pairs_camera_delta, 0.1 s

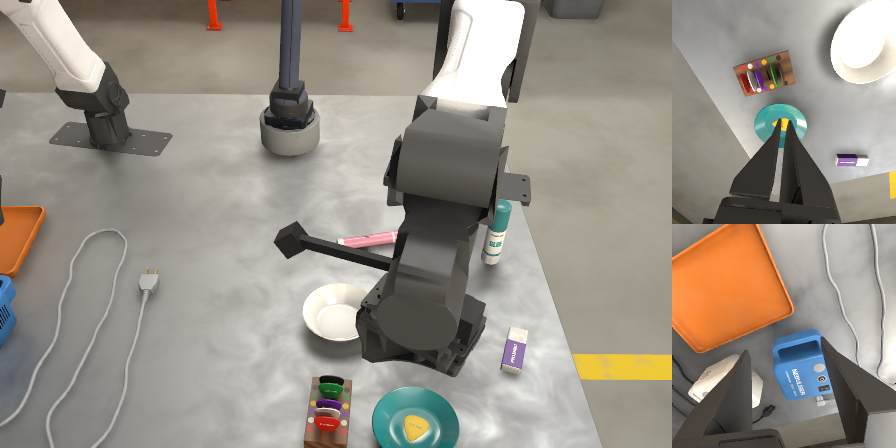R -441 -13 771, -1 74 67, 98 14 -15, 75. L 35 124 638, -5 76 65, 54 -52 66, 7. Camera 618, 1 -75 -66

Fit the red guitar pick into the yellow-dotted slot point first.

L: position x=-13 y=+9 z=-6 rotation rx=-0.2 ry=-6.2 rz=-5.0
